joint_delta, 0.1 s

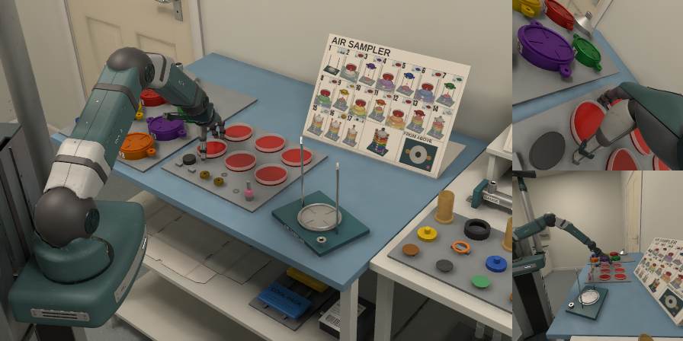R joints -81 58 76 9 0, 160 695 23, 0 0 -100, 16 99 0, 96, tips 15 -11 123, 21 104 125, 4 105 126. Torso joints 670. Base. Camera 609 -959 1085, -16 81 -56, 99 15 -6

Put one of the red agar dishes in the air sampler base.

R500499501500500500t500502501i500498500m500497500 B500500500
